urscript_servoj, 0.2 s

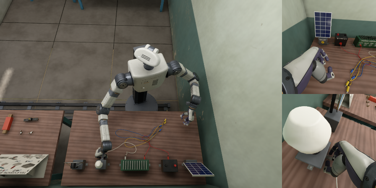R joints 18 39 -1 84 12 -92 111, 543 -543 31, 39 13 -91, -29 -92 -26, 12, tips 18 28 106, 18 66 108, 6 44 73, -10 40 64, -21 39 58. L joints 3 45 -2 130 57 -67 49, 463 195 179, 2 -62 -78, -100 -4 0, 11, tips 17 -29 106, 18 -65 108, 6 -43 74, -10 -40 66, -22 -39 60. Torso joints 722. Base. Camera 679 -295 1518, -38 15 -91, 30 95 4
servoj([0.3068, 0.6864, -0.0231, 1.4725, 0.2167, -1.6051, 1.9309]) # right
rq_move(223) # right
set_thumb([0.018, 0.028, 0.106]) # right
set_index([0.018, 0.066, 0.108]) # right
set_middle([0.006, 0.044, 0.073]) # right
set_ring([-0.010, 0.040, 0.064]) # right
set_little([-0.021, 0.039, 0.058]) # right
servoj([0.0480, 0.7924, -0.0422, 2.2675, 1.0001, -1.1612, 0.8469]) # left
rq_move(226) # left
set_thumb([0.017, -0.029, 0.106]) # left
set_index([0.018, -0.065, 0.108]) # left
set_middle([0.006, -0.043, 0.074]) # left
set_ring([-0.010, -0.040, 0.066]) # left
set_little([-0.022, -0.039, 0.060]) # left
set_torso([0.722])
set_base([0.000, 0.000, 0.0000])

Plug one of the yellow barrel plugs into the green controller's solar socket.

rq_move(224) # right
set_thumb([0.017, 0.028, 0.106]) # right
set_middle([0.006, 0.043, 0.074]) # right
set_ring([-0.010, 0.041, 0.066]) # right
set_little([-0.021, 0.039, 0.059]) # right
set_thumb([0.017, -0.028, 0.106]) # left
set_index([0.017, -0.066, 0.108]) # left
set_middle([0.006, -0.044, 0.074]) # left
set_little([-0.021, -0.039, 0.060]) # left
set_base([0.000, 0.000, -0.0001])
